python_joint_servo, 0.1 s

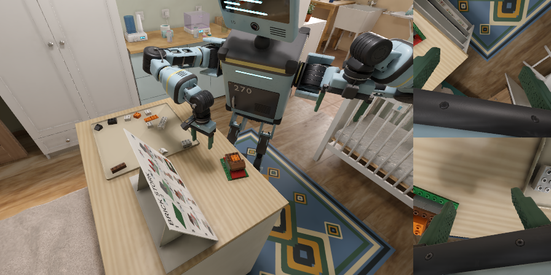R joints 126 30 -106 108 97 -77 -94, 457 -106 953, 1 1 -100, -18 -98 -1, 78. L joints 149 70 -87 120 -59 115 -123, 338 340 1185, 0 0 -100, 0 100 0, 110. Torso joints 433. Base. Camera 1048 201 1583, -67 -32 -67, -45 89 2
right.servo_j([2.202, 0.519, -1.854, 1.885, 1.697, -1.338, -1.636])
right.gripper.move(0.078)
left.servo_j([2.607, 1.227, -1.510, 2.096, -1.027, 1.999, -2.144])
left.gripper.move(0.110)
torso.move(0.433)
base.move(0.000, 0.000, 0.000)

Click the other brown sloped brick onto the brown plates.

right.servo_j([2.216, 0.661, -1.892, 1.923, 1.687, -1.344, -1.480])
left.servo_j([2.603, 1.228, -1.513, 2.098, -1.030, 1.997, -2.145])
torso.move(0.434)
